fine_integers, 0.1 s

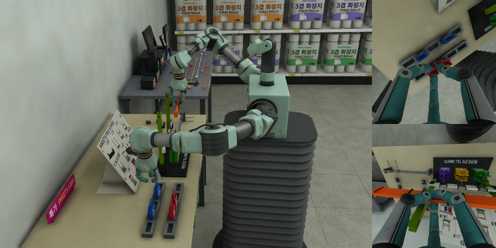R 463 -175 317, 6 -21 -98, 46 87 -16, 2, tips 0 -7 145, 5 2 145, -12 8 146. L 489 392 212, 2 -31 -95, 6 -95 31, 16, tips 0 16 147, 14 -8 147, -14 -8 147. Base. Camera 117 1583 1052, 16 -89 -44, -99 -16 -3
46273,-17459,31708,7087,29380,-2921,161,0,-654,14483,542,176,14506,-1202,751,14567,48925,39241,21154,28201,845,129,1559,0,1592,14678,1368,-781,14689,-1353,-798,14668,0,0,0

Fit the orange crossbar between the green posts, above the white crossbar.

47885,-11282,33147,6994,29491,-2961,3214,0,1866,12685,-2559,-1427,11605,2041,-1251,11805,48919,39253,21166,28198,846,129,1531,0,1595,14701,1386,-805,14608,-1370,-814,14681,4,7,6
